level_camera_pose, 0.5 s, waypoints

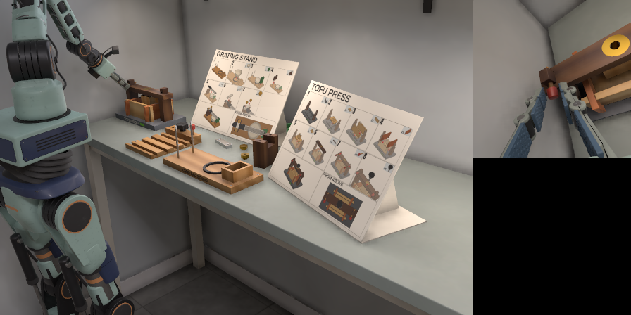R -476 467 2025, 32 65 69, 63 40 -66, 27. Base. Camera 612, -2 37 93, 100 5 0
R381617756532565569563540434027 B500500500

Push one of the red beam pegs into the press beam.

R380615752532565569563540434027
